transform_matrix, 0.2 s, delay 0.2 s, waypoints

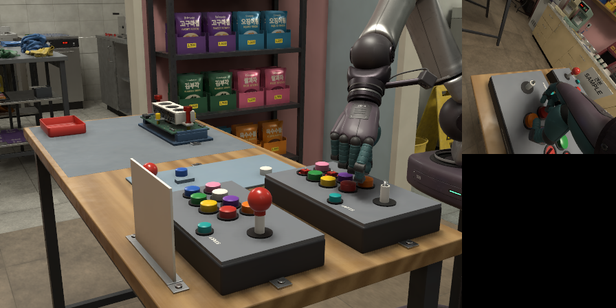R 493 199 61, 0 0 -100, 72 69 0, 21, tips 17 22 106, 17 72 108, 6 43 74, -10 41 66, -22 39 59. Camera 1038 922 363, -36 -89 -28, -92 38 -1
matrix: -0.692 0.721 0.000 0.493 0.721 0.692 -0.002 0.199 -0.001 -0.002 -1.000 0.061; gripper: 0.021; thumb: 0.017 0.022 0.106; index: 0.017 0.072 0.108; middle: 0.006 0.043 0.074; ring: -0.010 0.041 0.066; little: -0.022 0.039 0.059

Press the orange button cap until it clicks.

matrix: -0.692 0.722 0.001 0.496 0.722 0.692 -0.002 0.201 -0.002 0.000 -1.000 0.040; middle: 0.006 0.043 0.073; little: -0.021 0.039 0.059
